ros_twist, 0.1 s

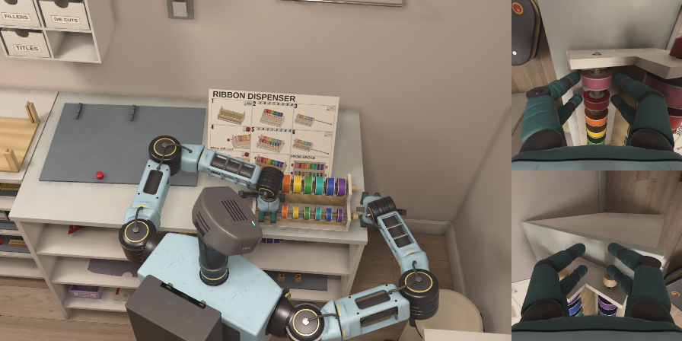R 618 -213 62, 53 25 -81, -73 -34 -59, 30, tips 19 -23 131, 19 23 132, -19 23 132, -19 -22 131. L 470 66 52, 23 11 -97, 88 41 26, 44, tips 19 30 131, 19 -30 131, -19 -30 131, -19 30 131. Base. Camera -501 -384 1544, 57 29 -77, 48 -88 2

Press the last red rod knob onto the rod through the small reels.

right_twist: {linear: {x: -0.011, y: 0.024, z: 0.004}, angular: {x: 0.00, y: 0.00, z: 0.00}}
right_gripper: {position: 0.029}
right_thumb: {thumb_x: 0.000, thumb_y: 0.000, thumb_z: 0.000}
right_index: {index_x: 0.000, index_y: 0.000, index_z: 0.000}
right_middle: {middle_x: 0.000, middle_y: 0.000, middle_z: 0.000}
right_ring: {ring_x: 0.000, ring_y: 0.000, ring_z: 0.000}
left_twist: {linear: {x: -0.028, y: -0.013, z: 0.128}, angular: {x: 0.00, y: 0.00, z: 0.00}}
left_gripper: {position: 0.044}
left_thumb: {thumb_x: 0.000, thumb_y: 0.000, thumb_z: 0.000}
left_index: {index_x: 0.000, index_y: 0.000, index_z: 0.000}
left_middle: {middle_x: 0.000, middle_y: 0.000, middle_z: 0.000}
left_ring: {ring_x: 0.000, ring_y: 0.000, ring_z: 0.000}
cmd_vel: {linear: {x: 0.000, y: 0.000}, angular: {z: 0.00}}
